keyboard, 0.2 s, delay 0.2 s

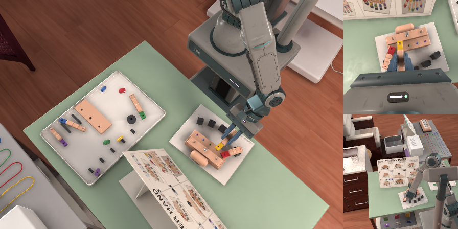R 257 974 343, -42 82 -38, -66 0 75, 17. Base. Camera 1904, 6 91 40, 100 -7 0

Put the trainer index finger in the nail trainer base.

> f2 x17
